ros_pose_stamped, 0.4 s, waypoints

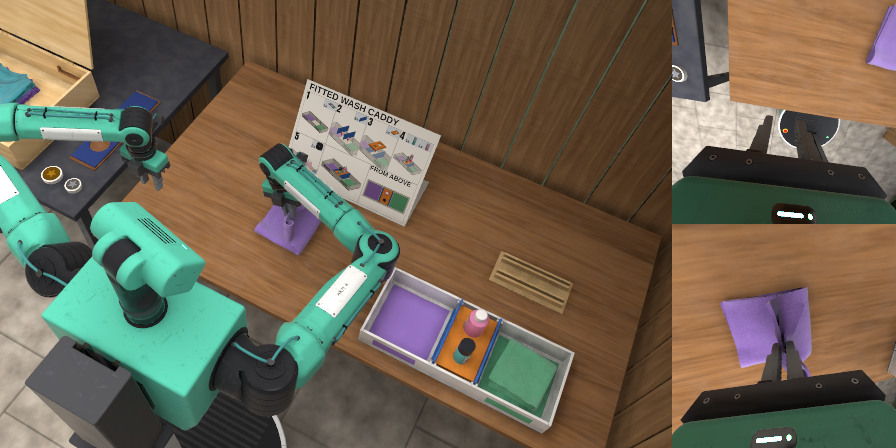R 601 4 91, -1 -19 -98, 4 -98 19, 8. L 422 312 235, -2 0 -100, 0 -100 0, 33. Base. Camera -264 -488 1562, 51 21 -84, 46 -89 6
right_pose: {position: {x: 0.6011, y: 0.0038, z: 0.0911}, orientation: {x: 0.995, y: 0.019, z: -0.006, w: 0.097}}
right_gripper: {position: 0.0080}
left_pose: {position: {x: 0.4218, y: 0.3117, z: 0.2354}, orientation: {x: 1.000, y: -0.002, z: -0.008, w: 0.002}}
left_gripper: {position: 0.0332}
base: {forward: 0.0000, left: 0.0000, turn_left: 0.000}

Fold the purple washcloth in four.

right_pose: {position: {x: 0.6002, y: 0.0469, z: 0.0729}, orientation: {x: 0.988, y: 0.027, z: -0.001, w: 0.150}}
right_gripper: {position: 0.0048}
left_pose: {position: {x: 0.4216, y: 0.3115, z: 0.2355}, orientation: {x: 1.000, y: -0.002, z: -0.008, w: 0.002}}
base: {forward: -0.0001, left: 0.0000, turn_left: 0.000}
